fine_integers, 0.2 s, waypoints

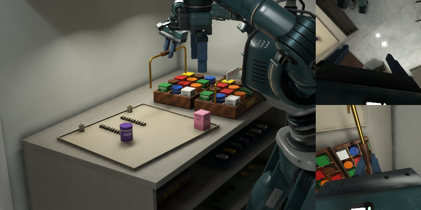R 335 -638 218, 23 -19 -95, 73 -62 30, 17. L 334 269 436, 0 0 -100, 0 100 0, 110. Base. Camera 505 1489 776, -5 -94 -35, -100 7 -3
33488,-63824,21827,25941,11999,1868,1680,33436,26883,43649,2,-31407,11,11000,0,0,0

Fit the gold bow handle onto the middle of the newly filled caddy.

28296,-66478,21827,26106,11856,1760,8,33486,26916,43579,0,-31414,3,11000,-55,33,-3
